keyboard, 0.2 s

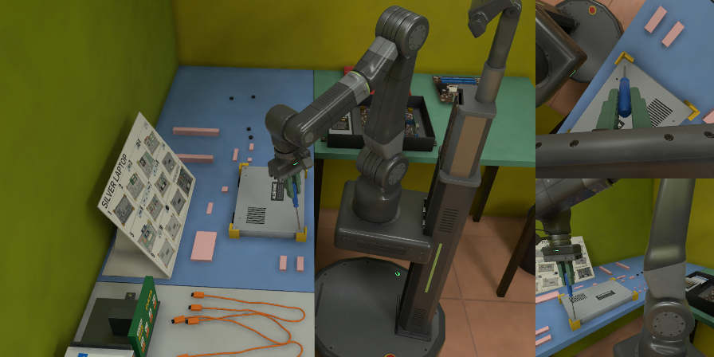R 74 979 1102, 14 99 -3, -78 9 -61, 13. Base. Camera 1151, 0 65 76, 100 0 0

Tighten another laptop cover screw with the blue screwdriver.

> d1 w1 i3 e23 l1 x9
